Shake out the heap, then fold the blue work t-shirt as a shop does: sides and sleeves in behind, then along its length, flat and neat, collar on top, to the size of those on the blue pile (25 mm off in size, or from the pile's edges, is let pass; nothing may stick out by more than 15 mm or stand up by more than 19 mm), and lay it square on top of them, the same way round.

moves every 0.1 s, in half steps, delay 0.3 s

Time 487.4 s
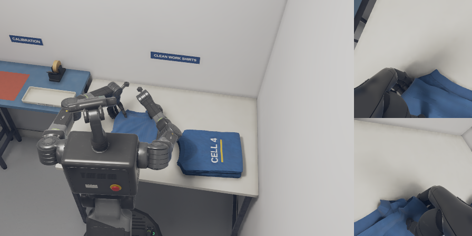C549 R481902600478597489587524544007t516540622i521561624m504561624r487560622l472562610e507847524 L434899599544584468567446450055t515488625i521418626m504418626r487417622l472415609e384822540

R504502499497500505500t502521491i499486496m501494498
R506500501497502505500t502521490r500498500l500499500
R506500501496502508500t503522490i500485495m501494498
R506500501495500509500m500493498r500497500l500498500
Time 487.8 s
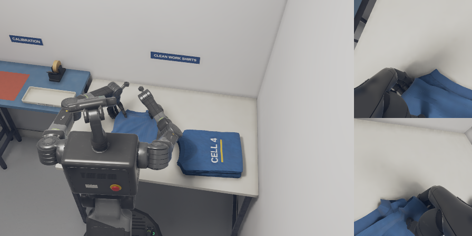C549 R481902600476596488586527543005t516540622i520561624m504560624r487559622l473560610e508846524 L434899599544584468567446450055t515488625i521418626m504418626r487417622l472415609e384822540

Li500498500
R503500500498500504500t502522490 Li500498500
Rt502521491l500499500 Li500498499
Rt502520492i499487496m500495498
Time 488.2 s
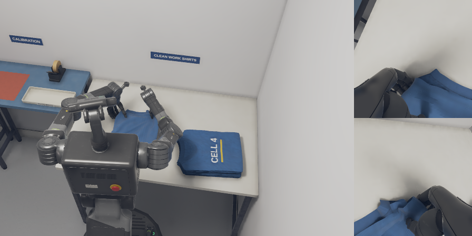C549 R482902600471595486585532542005t516540622i521560625m505560624r487558622l473559610e508846524 L434899599544584468567446450055t515488625i521418626m504418626r487417622l472415609e384822540

Rt502523489i499485494m500494497r501498500
Rt502524489i499484494m500493497l500499500
Rt503525488
hold
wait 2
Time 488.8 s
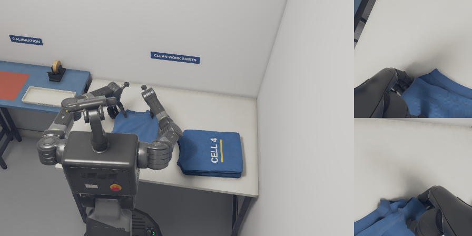C549 R482902600469594485584534542004t516540623i520560625m504559625r488556622l473557610e509846524 L434899599544584468567446450055t515488625i521417625m504418626r487417622l472415609e384822540

R499502496501500494500t502521491i501486495m501494498 Li501498501
R498502494502500490500t502519492i501487496m501495498
R496502495506500488500t501513495i500490497m501497498r500500499l500501500 Li500499501
R496504495506500488500t499501500i499497499m500500499r500504499l500505500
R495504494504498489500t499493501i500502500m500504500r500507499l500508500
R495504494504498492500t499492502m500503501r500506500l500506500
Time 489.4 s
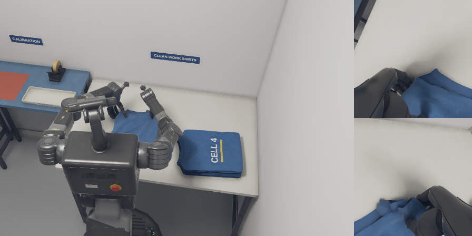C549 R482902600472595485585532542005t516540623i521560625m504559625r488556622l473557610e508846524 L434899599544584468567446450055t515488625i521417625m504418626r487417622l472415609e384822540

R495502494503500495500t499490501i500505500m500505501r500505500l500505500
R495502494503500495500t499491501m500503500
R495502494501500494500t499490501i500507501m500503500r500503500l500504500
R495502494501500494500i500506501m500502500
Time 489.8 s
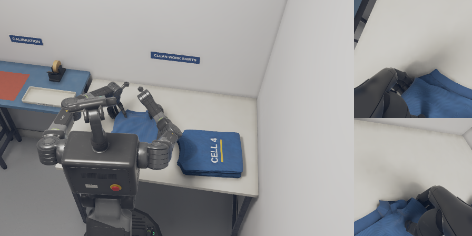C549 R481902600478597489587524544013t516534624i521561625m504562625r488563621l473564610e508847524 L434899599544584468567446450055t515488625i521418626m504418626r487417622l472415609e384822540

R495502494502500496500t500492500i500508501m500503500r500503500l500504500
R495502494502500496500i500509501r500503500
R495502494502500496500t500494500i500510501m500503500r500504500l500503500 Li500498500
R495502494502500496500t500497500 Li500498499
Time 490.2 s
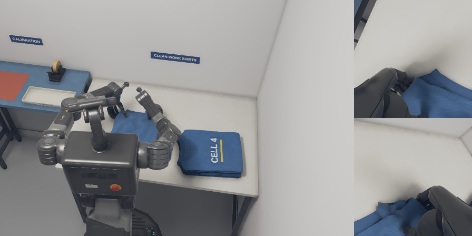C549 R481902600482598490587521544025t514525625i521565625m504566625r488566621l473568610e507847524 L434899599544584468567446450055t515488625i521418626m504418626r487417622l472415609e384822540

R496504495502500496500t500499500i501508501r500501500
R499504496t501501500i501504501r500498500l500499500
Rt501508499i500499500m500498500r500494500l500495500
Rt501513498i500495499m500497499
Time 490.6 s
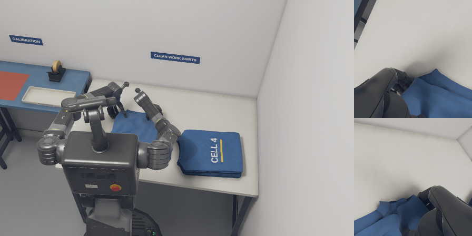C549 R480902599484598492588518544035t514520624i521570625m504569625r488570621l473571610e507847523 L434899599544584468567446450055t515488625i521418626m504418626r487417622l472415609e384822540

Rt501517497i500493499m500496499
Ri500494499m500496499r500498500l500498500
Rt500505499i500497500r500498500l500497500
Rt500501500m500498500r500497500l500497500 Li500499501
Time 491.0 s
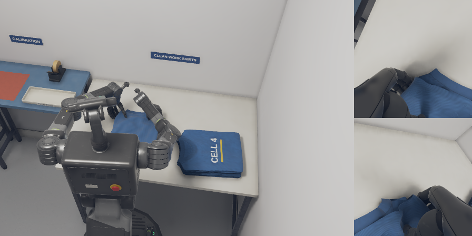C549 R480902599485599492588517544024t515528623i521567624m504567625r488565621l473567610e506848523 L434899599544584468567446450055t515488625i521417625m504418626r487417622l472415609e384822540

Rt500499501i500500501r500497500l500497500
Rt500498501
Rt500498501r500498500l500498500
Rm500499501r500498500l500498500
hold
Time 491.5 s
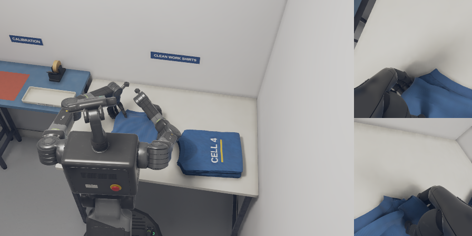C549 R480902599485599492588517544015t516533623i521563624m504564624r488562621l473564610e506848523 L434899599544584468567446450055t515488625i521418625m504418626r487417622l472415609e384822540

R497502497498500501500t499498500r500498500l500498500
R496506495495500504500m500499500
R495506494497500505500m500501500r500501500l500501500 Li501499500
R494506492497500505500t500498501i500502501m500502500r500504500l500505500
Rt500497501i500504501m500504500r500508500l500507500
R494506492497500503500t500499501i500503501m500502500r500505500
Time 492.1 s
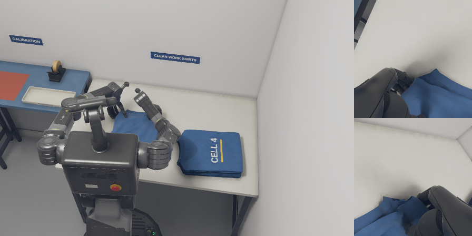C549 R480902599483598491588519544017t515530623i521562625m504562625r488559622l473560610e506847523 L434899599544584468567446450055t515488625i521418626m504418626r487417622l472415609e384822540

R494506492497500503500
R494506492497500505500t500501500i500501501m500499500r500499500l500500499 Li500499500
R495506494497500505500t500504499i500499500r500494500l500494499
R495506494497500505500t500508498i500498499m500498499
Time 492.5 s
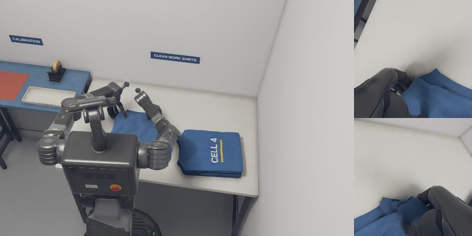C549 R479902599482598491588521544020t515529624i521563625m504565625r488565622l473567610e506848523 L434899599544584468567446450055t515488625i522418626m504418626r487417622l472415609e384822540

R495506494495500504500t501512497i500496499m500497499l500496500 Li499498500
R495504494497500505500t501515496i500495499m500496499
R496504495497500505500t502520492i500492497m500495498
R496504495497500505500t502520492i500491497m500495498r500498500l500499500
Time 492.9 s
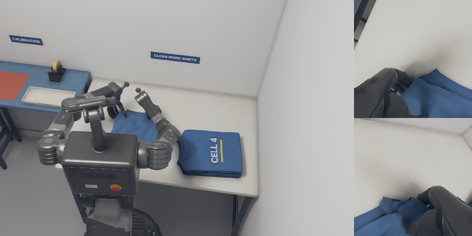C549 R479902598479597489587524543014t515533624i521560624m504564625r488560622l473562609e507848523 L434899599544584468567446450055t515488625i521418625m504418626r487417622l472415609e384822540

R496504495497500505500l500498500
R496502495497500505500t502520492i499490497m500496499
R496504495497500505500t502521491i499489497m500495499
R496504495495500507500t502523490i499488496r500498499
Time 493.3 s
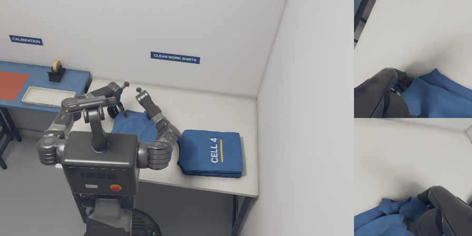C549 R478903598476596488586527543007t516538622i521559624m504561624r488560622l473561609e507848523 L434899599544584468567446450055t515488625i521418625m504418626r487417622l472415609e384822540

R496504495495500507500t503524489i499487496m500494498r500497499l500499500
R496504495495500507500t502523490l500498500 Li500499500
R496504495497500505500t502522490r500497500
Rt502521491i500489496
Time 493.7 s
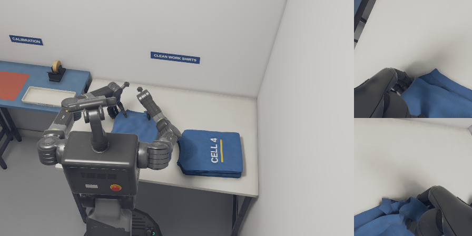C549 R478902598472595486585532542006t516538623i521559624m504559624r487559622l473560609e507848523 L434899599544584468567446450055t515488625i521418625m504418626r487417622l472415609e384822540

Rt502520492i500490497m501496499
Rt502521492i500489497
Rt503526489i500487496m501494498l500499500
Rt503527488i499486495r500498499
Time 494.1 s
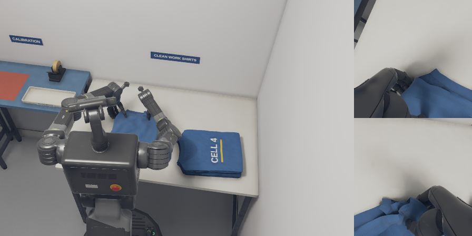C549 R477902598469594484584534541006t516538623i521558624m504559624r487557622l473558609e507847523 L434899599544584468567446450055t515488625i521418625m504418626r487417622l472415609e384822540

Rt503528487i499485494m500493497r500497499l500499500
Rl500499500
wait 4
R503498497498498504500
R508494501496498508500t503529486
R514488504495500509500
R516484507495500509500r501498500l500499500
R516482507496500508500 Li501498500
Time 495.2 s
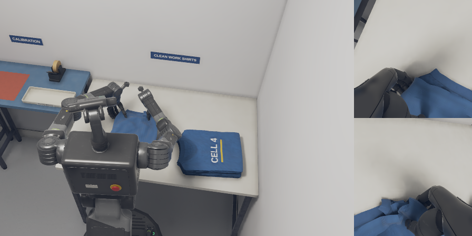C549 R477902598469594484584535542005t516538624i521558625m504558624r487556622l472556609e507847523 L434899599544584468567446450055t515488625i521418625m504418626r487417622l472415609e384822540

R516484507496500511500t503528487m500493497
R516484507496500511500i499484494
R516482507495500509500r500498499
R515482506496500508500 Li500498500
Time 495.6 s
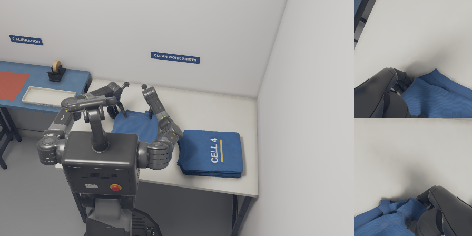C549 R480900599464591481582541541005t516538623i521558625m504558624r487555622l472556609e509846524 L434899599544584468567446450055t515488625i521418625m504418626r487417622l472415609e384822540

R513484507496500508500
R510490502
hold
R499496498
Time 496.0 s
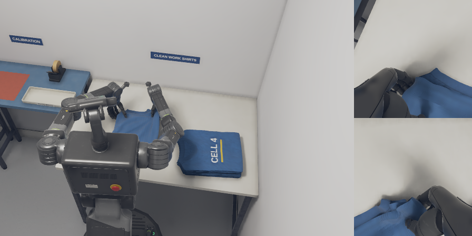C549 R483897600457588478579548539005t516538624i520559625m504557624r488554622l472555609e510844525 L434899599544584468567446450055t515488625i521418625m504418626r487417622l472415609e384822540

hold
hold
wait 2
R499500498500500503500 L498500501501496502500t500497500i500502501m500502500r500503500l500503500
R499504498498500504500 L498502504503494503500t501495499i500502500m500502499r500507500l500506500
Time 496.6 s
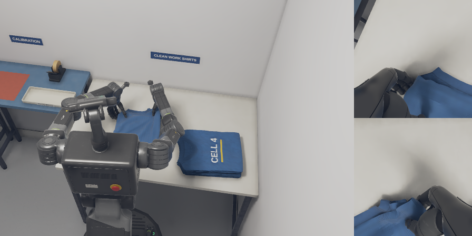C549 R484896601455587477577550539005t516538624i520558625m504557624r487554622l472555609e511843526 L434899599544584468567446450055t515488625i521418625m504418626r487417622l472415609e384822540

R499506498498500504500 L498504507504494505500t501485498i500507499m500505499l500506500
R497506497498500504500 L496504508504494505500t501481497i500510499m500506499r500506500l500505500
R496504498498500504500 L496504508505492506500t502475494i500514498m500509499r500504500l500504500
R496506498 L495502507505492506500t502475492i499516497m500511498r500506500l500506500
R497504500498500504500 L497502505504494505500t502482494i499513497m500510498r500507500l500507500
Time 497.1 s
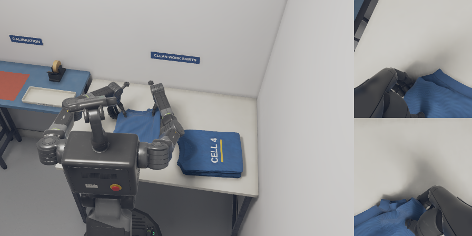C549 R484897601454586477576552539005t516538624i520558625m504557624r487554622l472555609e510843526 L434899600543585470570447451046t515482624i521422625m504421625r487423622l472421609e385822540

R499506498 L497502505503494507500t500492498m500508499r500508500l500508500
Ri500483494 L500502503507496512500t500501502i500503500m500504501r500507500l500507500
L502502499511498517500t500503502l500505500
Rt503529486 L502500496514500520500t500506503i500500501m500499501r500501500l500501500
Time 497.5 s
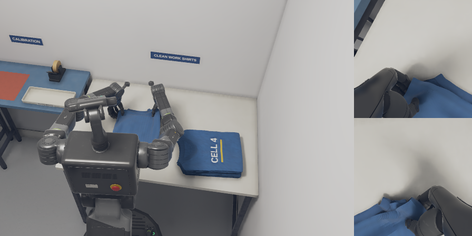C549 R483898601452584476575554538005t516538624i520558625m504557624r487554622l472555609e509843526 L433900602541587474573451453008t517457618i521437623m504431623r487428622l472426609e388823540

Ri499483493m501493497r500498500l500499500 L503500495512500521500t499511504i500496502m500497501r500497500l500497500
L503500495513500523500t499515504i501493502m500495501r500494500l500494500e525512493
L506502495512500521500m500497501r500496500l500496500
L505504493512500521500t500508501m500498500e526522487
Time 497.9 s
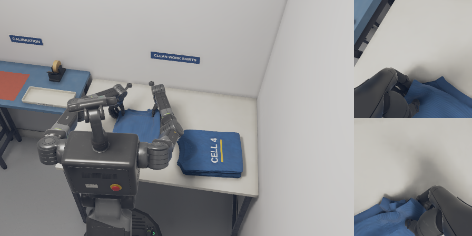C549 R483899601451584475575555538005t516538624i521558625m504557624r487554622l472555609e509843526 L433901603533592480579461452008t516460621i520438623m504436624r487436622l472434609e391822540

L503502495512500518500t500502500i500499500m500501500r500501500l500501500e525520490
L503502495m500501500
Lt500498500i500501500m500502500r500502500l500502500
L501500494497500497500t500494499i500502500m500501500r500505500l500505500
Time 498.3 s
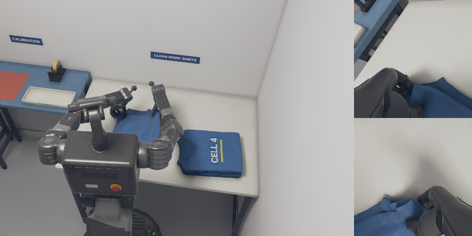C549 R483899601451584475575555538005t516538624i520558625m505557624r487553622l472554609e509842526 L433902603521597487583475450026t515474625i521433625m504432625r487431622l472429609e395824538

L501500494496500495500t501487497i500505499m500502499
L501500494496500495500t502479494i499510498m500504499r500504500l500504500
L500500497496500495500t503476491i499513496m500507498r500503500l500503500
L500500497498500494500t502481492
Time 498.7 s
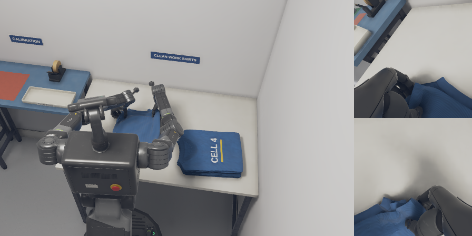C549 R483899601451584475575555538005t516538624i520558625m505557624r487553622l472554609e509842526 L434902602515599491584483449024t515473624i521434625m504433625r487434622l472432609e397826538

L500498497498500494500t502486494i500509497m500505498r500503500l500503500
L500498497498500494500t502487495
L500498497497500493500t502485494i500510497m501505499r500503500l500502500
L500500497497500493500t502484493i500511497l500502500
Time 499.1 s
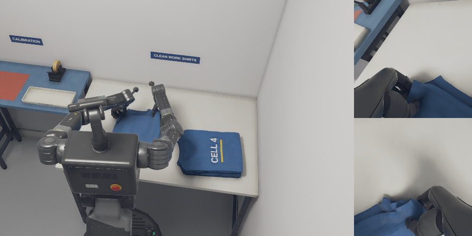C549 R483899601451584475575555538005t516538624i520558625m505557624r487553622l472554609e509842526 L435903602518598489584479449004t516458621i520440624m504438624r487438622l472436609e396826538

L501500494495500494500t502483492i500512496m500506498r500502500
L501498494495500494500t502483493m500506498r500502500l500502500
L502498496495500491500t502482492i499513496m500506498
L500498497495500491500t502481491i499513495m500507498
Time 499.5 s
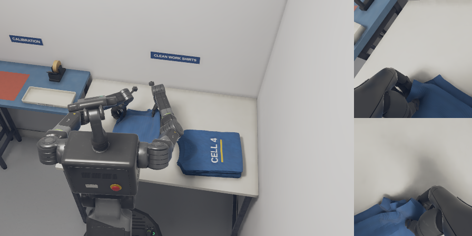C549 R483899601451584475575555538005t516538624i520558625m505557624r487553622l472554609e509842526 L435903602522597487583474450003t516458621i521440624m504439624r487441622l472439609e395826538

L500500497495500491500i499514495r500502500l500501500
Lt502482492i499513495l500501500
Lt501483493i499512496
Lt501484493m501506498l500501500
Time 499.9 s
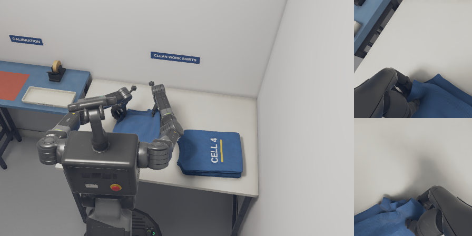C549 R483899601451584475575555538005t516538624i520558625m505557624r487553622l472554609e509842526 L436902601527595484581469451002t516458621i521441625m504440624r487443622l472441609e394826538

Lt502481492i499513496m501507498
Lt502479491i499514495r500501499l500501500
Lt502478490i499515494m500508497r500502499l500501500
Lt502477489i499516494l500501500
Lm500509497l500501500
hold
Lr501502500l500501500
Lt502476488i498517493m501509496l500501500
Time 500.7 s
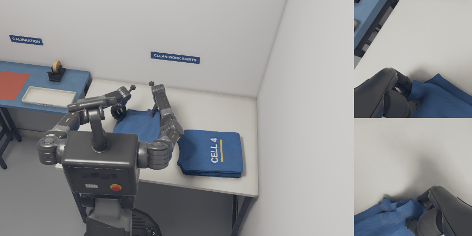C549 R483899601451584475575555538005t516538624i520558625m505557624r487553622l472554609e509842526 L436902601529594482580466451002t516458622i521441625m504440625r487444622l473443609e393826538

hold
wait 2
R497486497502498499500 L496488495497502497500
R498476494502494496500 L495474494496504495500
R498466494503492495500 L493462495495506494500
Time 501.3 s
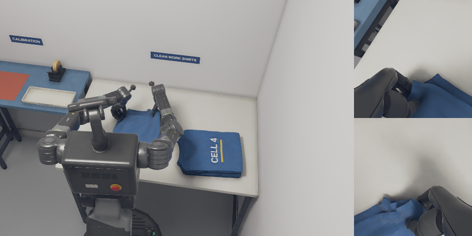C549 R483899601451584475575555538005t516538624i520558625m505557624r487553622l472554609e509842526 L436902601529594483580466451002t516458622i519441625m504441625r488446622l473445609e393826538

R498466494503492495500e514490504 L496458495495508494500
R496466495503492495500 L495460497497508493500
R496466495503492495500 L495462497497506493500
R496466495503490495500 L492462496495506494500
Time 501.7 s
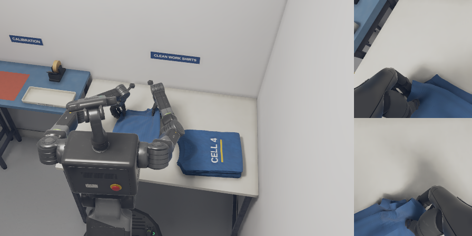C549 R483896601454585475575553541005t516538624i520558625m505557624r487553622l472554609e510842526 L435899601531593480578463450002t516458622i519441625m504441625r488446622l473445609e390825539

R498466494503490495500 L495460497495506494500
R498468494502492496500 L496460495495508494500
R498470494502492496500 L496464495497506493500
R497478497 L497474497
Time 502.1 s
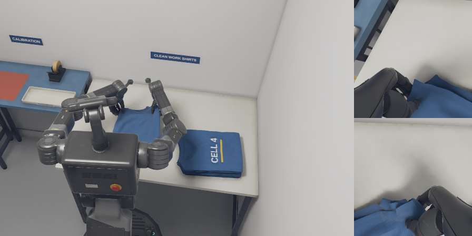C549 R483889600459588475574548547005t516538624i520558625m505557624r487553622l472554609e513841526 L435891600534591475574458448002t516458622i519441625m504441625r488446622l473445609e385822540

hold
hold
hold
hold
